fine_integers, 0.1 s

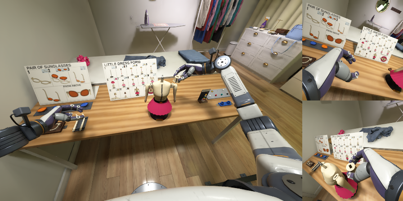R 621 -243 279, -16 80 -57, 98 19 0, 30, tips 15 23 124, 24 66 125, 7 69 125, -10 42 56, -22 41 51. L 478 293 212, 35 -74 -57, -91 -42 0, 35, tips 15 -21 125, 23 -72 126, 6 -72 125, -10 -41 66, -21 -39 59. Base. Head -8 46. Camera 130 -12 613, 69 -10 -72, -14 -99 0
62138,-24276,27865,-14550,-17703,-7547,2956,1485,2330,12426,2420,6629,12545,660,6944,12510,-996,4232,5599,-2196,4149,5080,47810,29276,21214,20408,-12982,10602,3539,1549,-2150,12450,2333,-7192,12584,596,-7185,12544,-991,-4074,6589,-2094,-3949,5949,0,0,0,-1406,7994

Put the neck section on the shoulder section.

61851,-22004,31965,-12892,-18643,-6686,1499,1871,5132,11525,2189,5196,12144,544,5598,12003,-1000,4312,5602,-2165,4148,5069,47811,29305,21211,20401,-12979,10606,3573,1545,-2160,12451,2335,-7181,12584,594,-7180,12547,-994,-4074,6582,-2066,-3951,5968,4,1,-1,-1403,7994
